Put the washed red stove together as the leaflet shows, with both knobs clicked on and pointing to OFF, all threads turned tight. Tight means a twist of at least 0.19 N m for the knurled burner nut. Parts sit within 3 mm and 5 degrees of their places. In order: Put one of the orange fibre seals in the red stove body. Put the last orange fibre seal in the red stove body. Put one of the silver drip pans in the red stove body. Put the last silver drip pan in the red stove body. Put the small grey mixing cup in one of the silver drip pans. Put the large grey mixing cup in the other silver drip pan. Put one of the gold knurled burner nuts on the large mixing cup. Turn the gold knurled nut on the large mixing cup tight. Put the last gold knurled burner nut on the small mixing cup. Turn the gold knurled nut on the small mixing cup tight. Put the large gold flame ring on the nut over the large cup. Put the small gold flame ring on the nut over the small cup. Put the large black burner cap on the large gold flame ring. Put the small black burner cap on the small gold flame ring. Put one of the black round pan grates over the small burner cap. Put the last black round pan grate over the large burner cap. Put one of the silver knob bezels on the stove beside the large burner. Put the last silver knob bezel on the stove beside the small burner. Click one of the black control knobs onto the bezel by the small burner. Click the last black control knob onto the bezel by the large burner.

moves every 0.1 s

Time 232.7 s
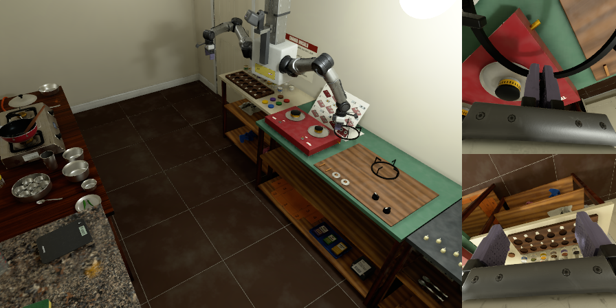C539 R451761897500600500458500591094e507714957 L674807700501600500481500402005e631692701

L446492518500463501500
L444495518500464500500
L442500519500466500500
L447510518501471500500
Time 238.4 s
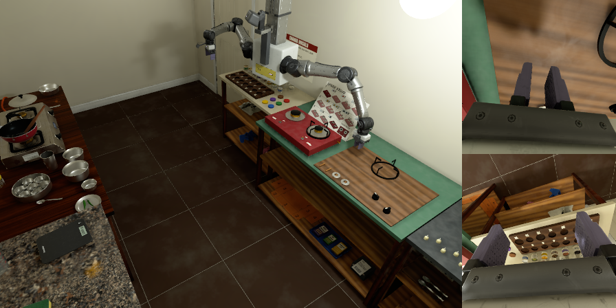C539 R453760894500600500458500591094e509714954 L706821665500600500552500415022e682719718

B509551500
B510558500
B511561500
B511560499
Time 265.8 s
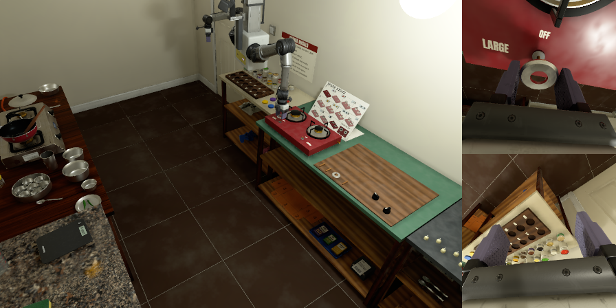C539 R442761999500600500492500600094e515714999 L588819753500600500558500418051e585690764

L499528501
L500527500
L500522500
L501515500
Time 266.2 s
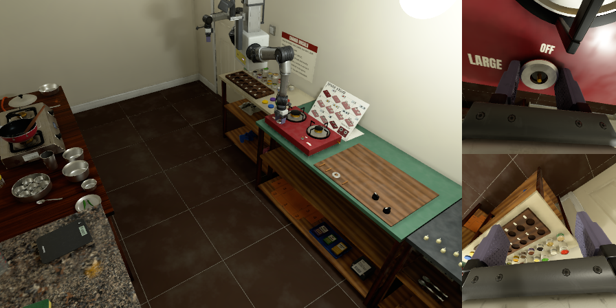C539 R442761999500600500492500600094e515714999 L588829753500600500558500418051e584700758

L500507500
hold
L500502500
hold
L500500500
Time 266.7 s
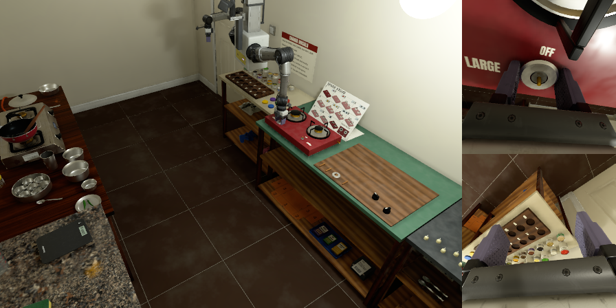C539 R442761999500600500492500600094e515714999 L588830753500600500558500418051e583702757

hold
hold
hold
L500500500500500500515
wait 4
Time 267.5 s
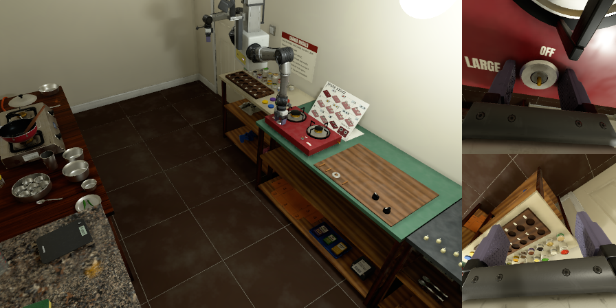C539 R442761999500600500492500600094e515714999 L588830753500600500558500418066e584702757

hold
hold
L500494500
L500486499
L504479491
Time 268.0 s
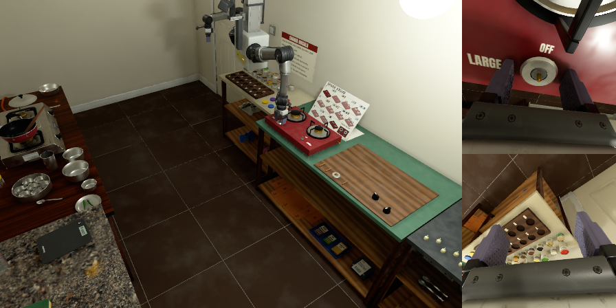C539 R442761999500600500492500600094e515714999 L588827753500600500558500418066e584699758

L508477479
L515482462
L521489448
L524495441
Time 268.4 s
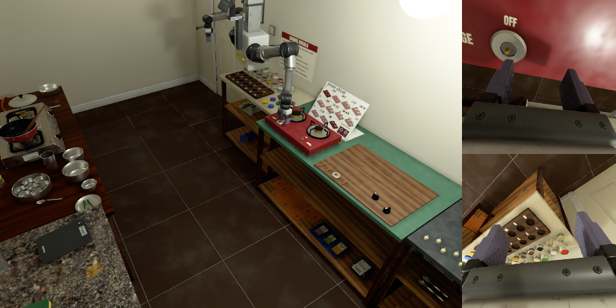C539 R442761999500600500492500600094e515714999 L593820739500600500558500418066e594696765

L523497442
L518498453
L513498466
L507500481
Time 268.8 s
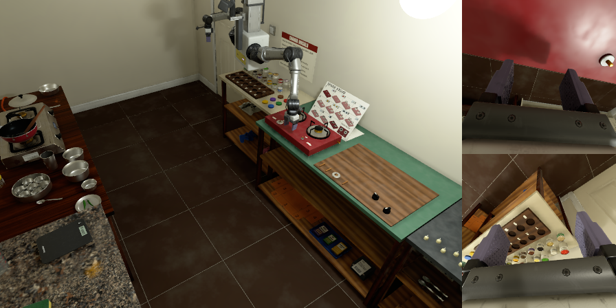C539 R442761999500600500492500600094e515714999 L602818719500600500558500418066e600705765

hold
L500501499
hold
hold
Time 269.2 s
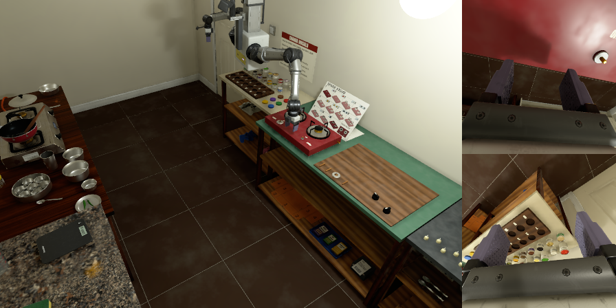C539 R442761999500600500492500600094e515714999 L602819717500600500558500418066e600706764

B500504500
B498511500
B496520500
L503498498 B495530500
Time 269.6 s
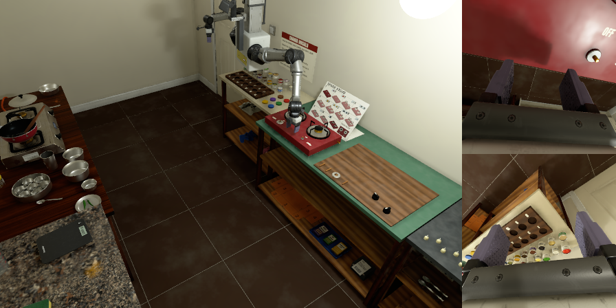C539 R445761997500600500492500600094e517714999 L605819713500600500558500418066e602706761

B493539500
B491546500
B490553500
B489559500
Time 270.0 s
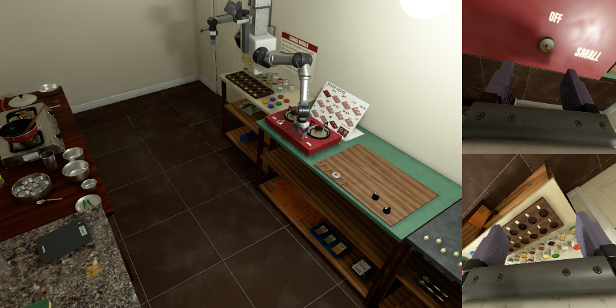C539 R456761979500600500492500600094e527714999 L616819695500600500558500418066e612706745

B489564500
B488567499
B487569499
B487571500
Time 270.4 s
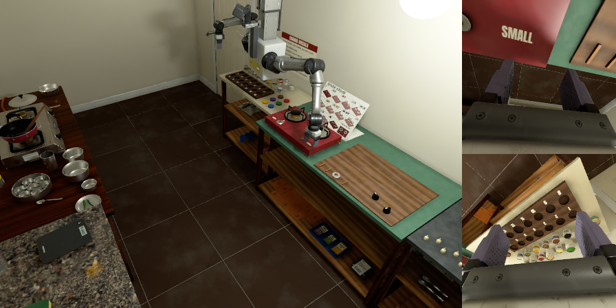C539 R469761958500600500492500600094e542714995 L629819673500600500558500418066e626706721

B487571500
B487569500
B488566500
B488562500
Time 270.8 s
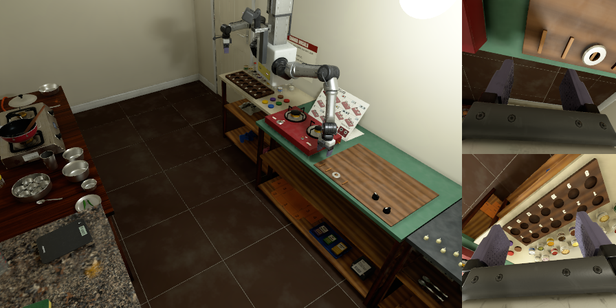C539 R486761929500600500492500600094e557714969 L646818645500600500558500418066e642706695

B489556500
B491550500
B492543500
B493536499
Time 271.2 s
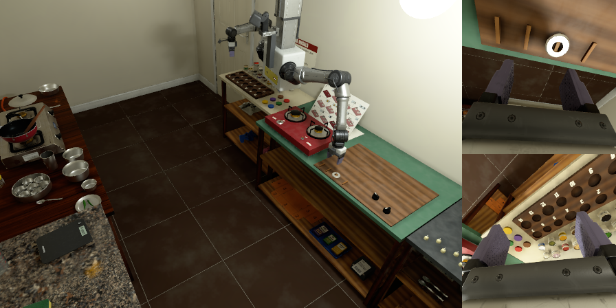C539 R496761913500600500492500600094e569714951 L656818629500600500558500418066e654706677

B495527500
B497517500
B499508500
hold
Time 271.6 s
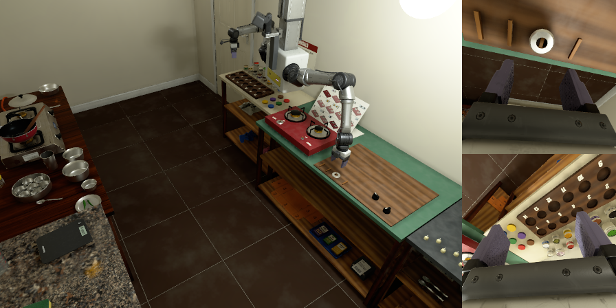C539 R501761906500600500492500600094e574714943 L661818622500600500558500418066e658706669

hold
hold
hold
hold
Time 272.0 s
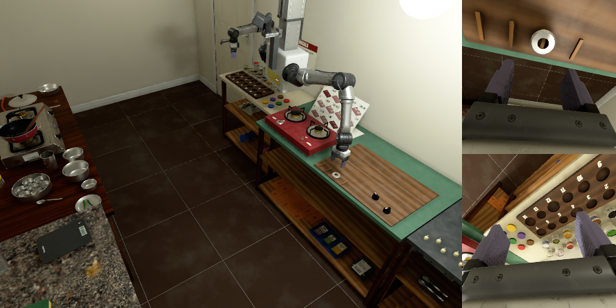C539 R501761907500600500492500600094e574714944 L660819622500600500558500418066e658706670

hold
L502511499
L503523498
L503533498
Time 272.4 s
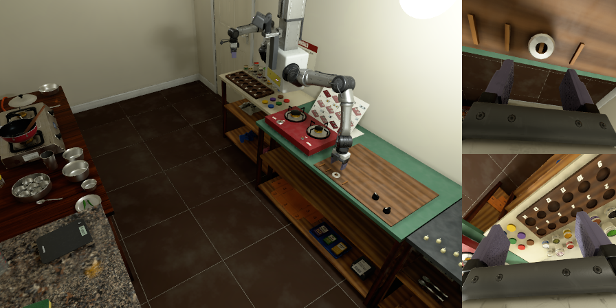C539 R501761907500600500492500600094e574714944 L661825622500600500558500418066e658709668

L503537498
L503539499
L502535499
L501526500
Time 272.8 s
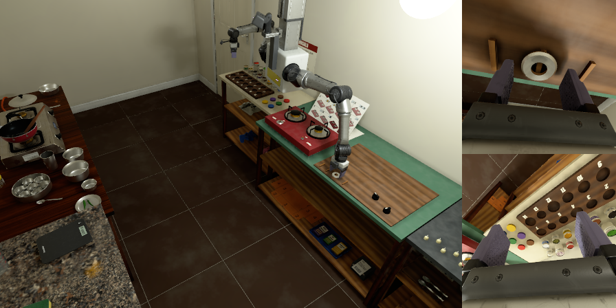C539 R501761907500600500492500600094e574714944 L662840621500600500558500418066e655723663

L500516500
L501507500
hold
L501500500
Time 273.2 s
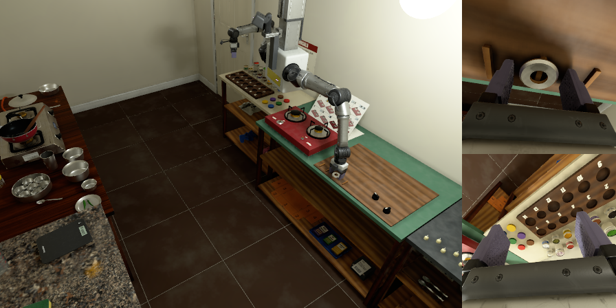C539 R501761907500600500492500600094e574714944 L662843621500600500558500418066e654726662

hold
L500500500500500500481
hold
L500500500
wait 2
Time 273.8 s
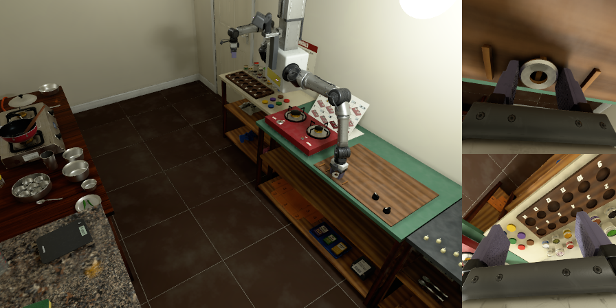C539 R501761907500600500492500600094e574714944 L662843621500600500558500418052e654726662

hold
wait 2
L500499500500500500495
L500492500
L499484502
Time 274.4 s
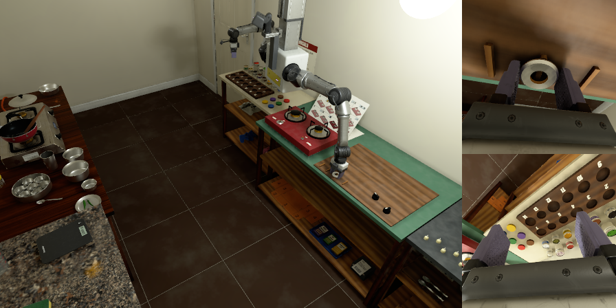C539 R501761907500600500492500600094e574714944 L662841621500600500558500418051e654725662

L496476511
L490472523
L484472535500499500500
L480474543501498500500
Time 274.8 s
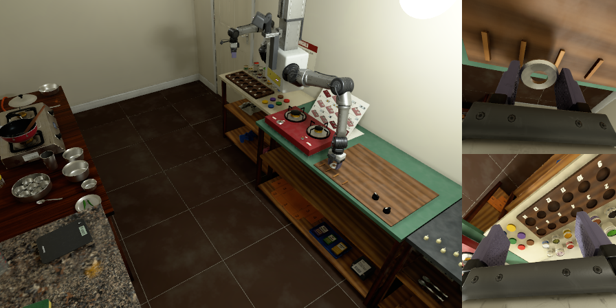C539 R501761907500600500492500600094e574714944 L657830632500600499558499419051e656711666

L478475546501498500500
L478476547501498500500
L479478546
L481480542500498500500
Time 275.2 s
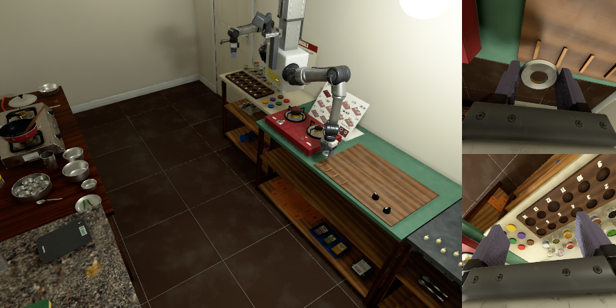C539 R501761907500600500492500600094e574714944 L648820651501600500560499420051e648695668

L485484533
L490489522
L495495511
hold
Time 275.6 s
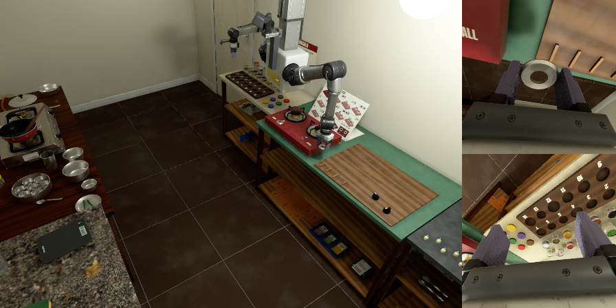C539 R501761907500600500492500600094e574714944 L645816659501600500561499421051e641688668

hold
hold
B500496500
B502486500
B506472500
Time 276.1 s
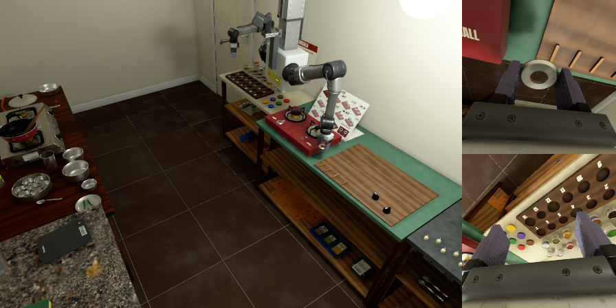C539 R500761908500600500492500600094e573714945 L644815660501600499561499421051e640688670

B508458501
B510447501
B511440501
B511439501
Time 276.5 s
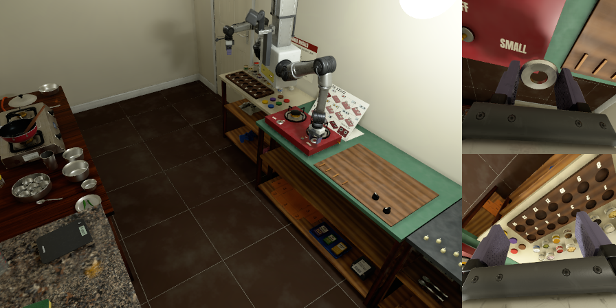C539 R488761926500600500492500600094e561714963 L633816679501600500561499421051e629688688

B511442501
B509450501
B507461500
B505475500
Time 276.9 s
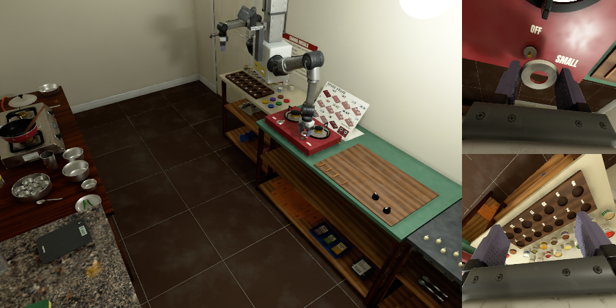C539 R476761945500600500492500600094e549714982 L621816698501600500561499421051e618688707

B502489500
hold
hold
hold
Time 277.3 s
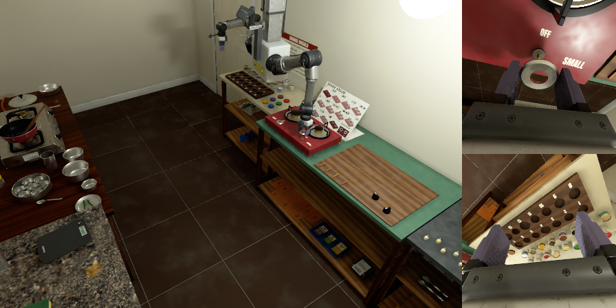C539 R475761947500600500492500600094e548714984 L621816700501600500561499421051e616689709

L499500501
hold
hold
hold
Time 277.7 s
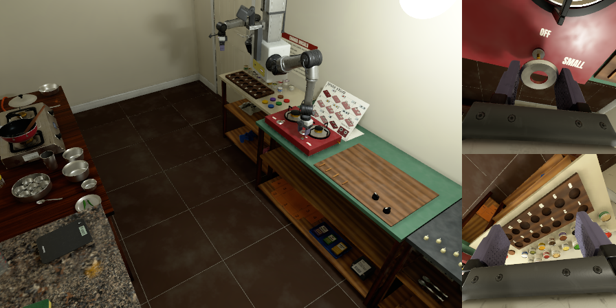C539 R475761947500600500492500600094e548714984 L620816700501600500561499421051e617688709

hold
L500511501
L501521501
L500528501
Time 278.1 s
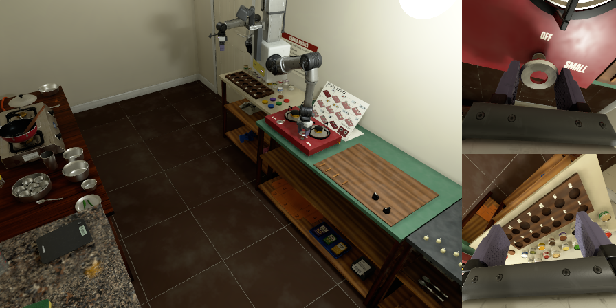C539 R475761947500600500492500600094e548714984 L620820700501600500561499421051e616692707

L500527501
L500522501
L500514500
L500507500
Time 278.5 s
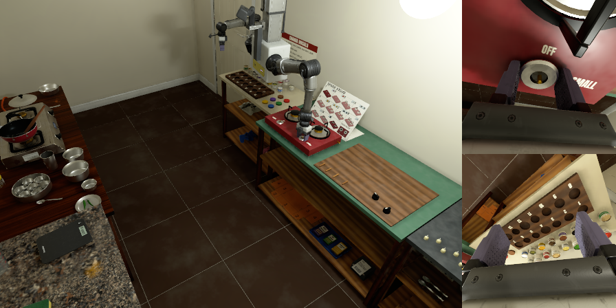C539 R475761947500600500492500600094e548714984 L621829700501600500561499421051e615701702

hold
L500501500
hold
L500501500500500500510
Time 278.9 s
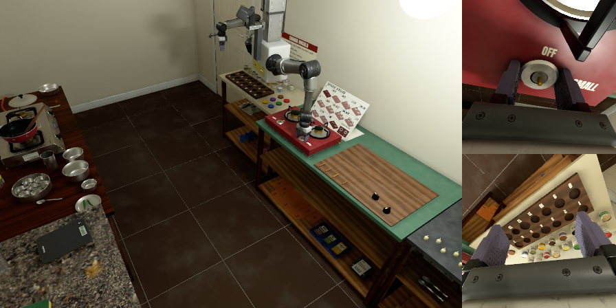C539 R475761947500600500492500600094e548714984 L620830700500600500561500421051e615702702

L500501500500500500509
hold
hold
hold
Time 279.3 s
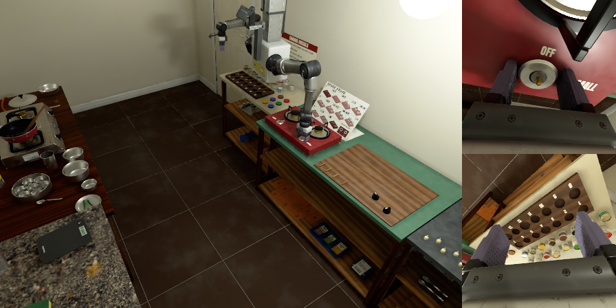C539 R475761947500600500492500600094e548714984 L621830700500600500561500421059e616702702

hold
L499500501
L499493501
L500486500
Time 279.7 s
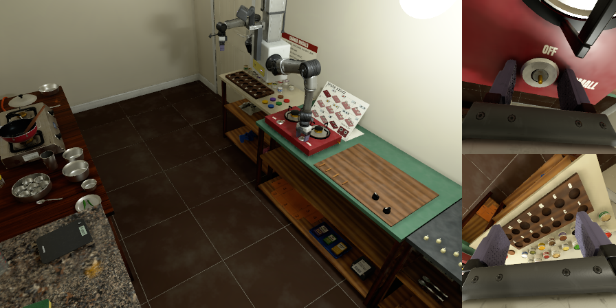C539 R475761947500600500492500600094e548714984 L620829700500600500561500421060e615701702

L504480494
L508480486500502500500
L517486472500507500500
L524494460500512500500
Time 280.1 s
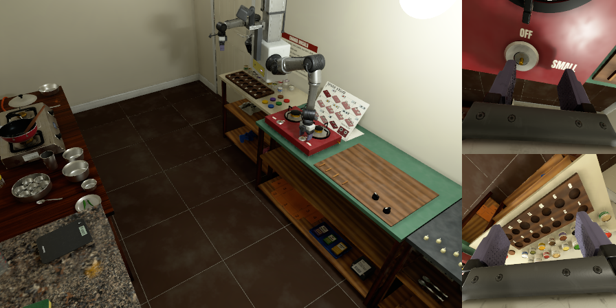C539 R475761947500600500492500600094e548714984 L624821694500600500558500418060e622695708

L529500453500516500500
L529503451500518500500
L528504453500517500500
L525503456500515500500
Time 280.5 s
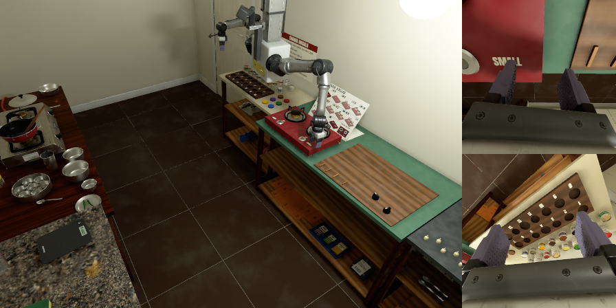C539 R475761947500600500492500600094e548714984 L636822675500600500537500407060e637704713

L520503466500510500500
L513502476499506500500
L506501488
hold
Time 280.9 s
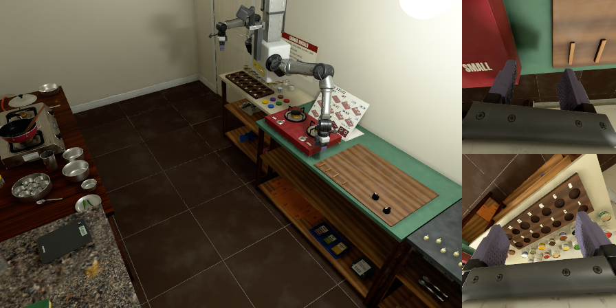C539 R475761947500600500492500600094e548714984 L642823664500600500527500404060e640711713

hold
L500500500
B500501500
B499504500
B498511500
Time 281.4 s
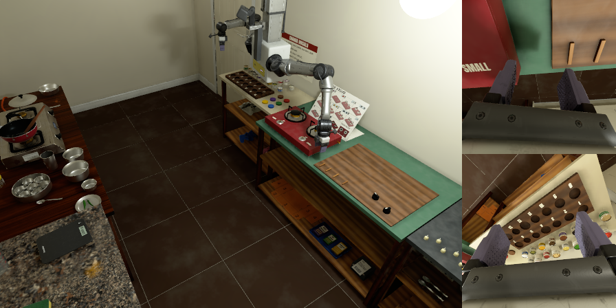C539 R475761946500600500492500600094e548714984 L643823663500600500527500404060e640711713

B497519500
B495528500
B493536500
B492543500
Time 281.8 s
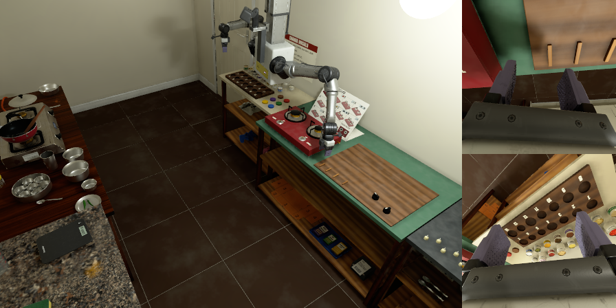C539 R482761935500600500492500600094e554714974 L649823653500600500527500404060e646711703

B491549500
B490555500
B489560500
B488564499
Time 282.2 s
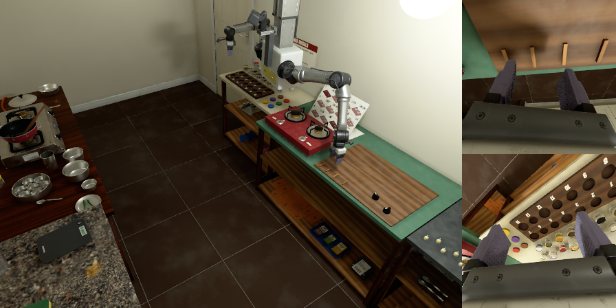C539 R495761915500600500492500600094e566714955 L662823632500600499527499404060e658711684

B488568499
B488570500
B487572500
B486572500
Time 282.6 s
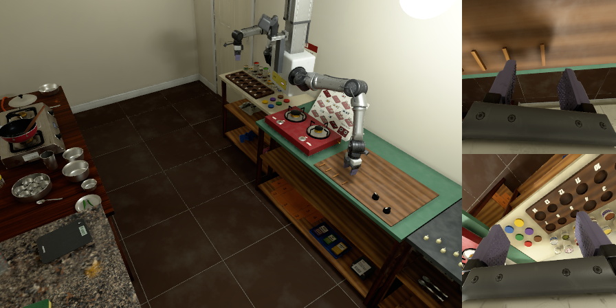C539 R509761892500600500492500600094e582714930 L675823609500600499527499404060e673711659

B486572500
B487571500
B488569499
B488565499
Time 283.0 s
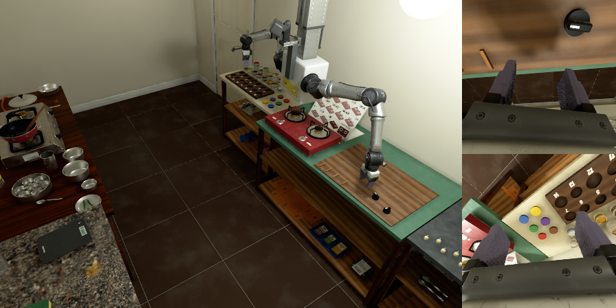C539 R527761864500600500492500600094e598714904 L693823580500600499527499404060e689711633

B489561500
B490556500
B490551500
B491545500
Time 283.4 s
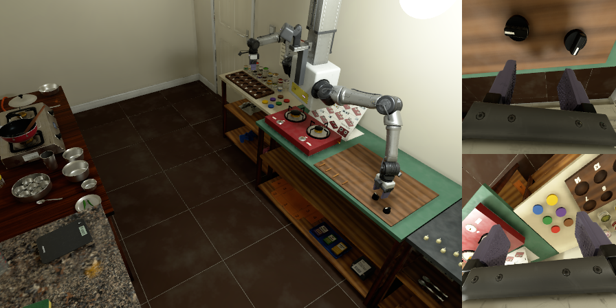C539 R538761846500600500492500600094e611714883 L704823562500600499527499404060e702711612

B493538500
B495530500
B496522500
B497514500
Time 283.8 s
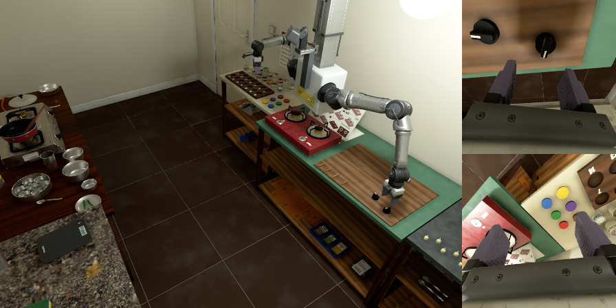C539 R546761833500600500492500600094e618714871 L712823550500600499527499404060e709711600

B499506500
hold
hold
hold
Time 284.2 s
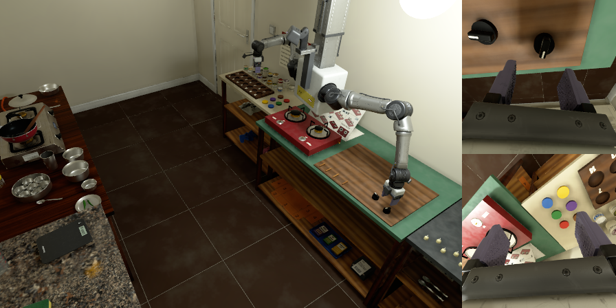C539 R546761833500600500492500600094e619714870 L712823550500600500527500404060e710711599

hold
hold
hold
hold
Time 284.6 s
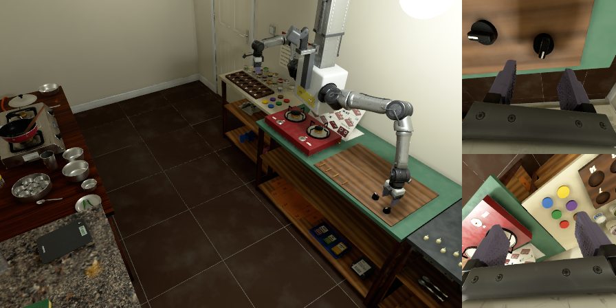C539 R546761833500600500492500600094e619714870 L712823550500600500527500404060e710711599

hold
hold
L502508498500501500466
L505518497
L505527497500502500500
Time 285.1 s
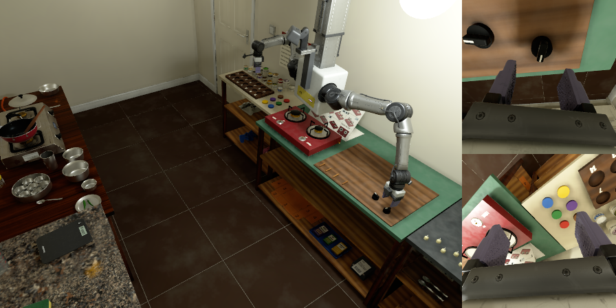C539 R546761833500600500492500600094e619714870 L713826549500600500526500403060e710714598

L504531497500503500500
L502530498
L501525499
L501518500
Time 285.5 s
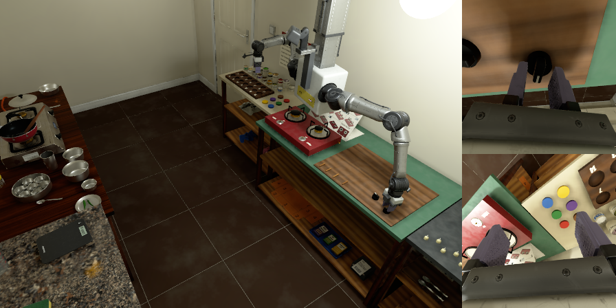C539 R546761833500600500492500600094e619714870 L714837548500600500523500403032e708725594

L500512500
hold
hold
hold
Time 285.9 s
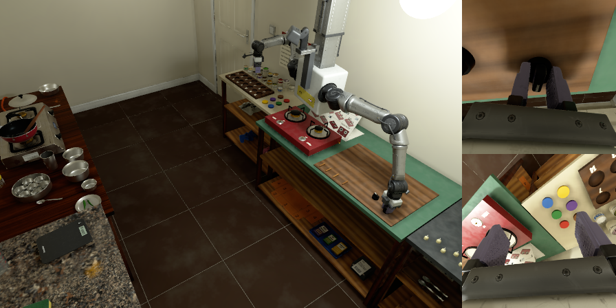C539 R546761833500600500492500600094e619714870 L714841548500600500523500403026e707727593

hold
hold
L500501501
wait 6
L500500500500500500474
hold
hold
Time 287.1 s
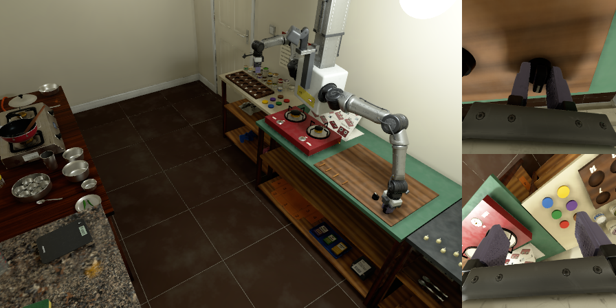C539 R546761833500600500492500600094e619714870 L715842549500600500524500403026e707727593

hold
hold
hold
hold
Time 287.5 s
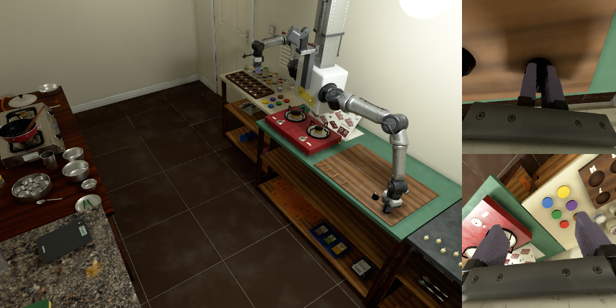C539 R546761833500600500492500600094e619714870 L715842549500600500523500403011e707727593

hold
L500498501
L500491501
L499483502500498500500
L496479507500488500500
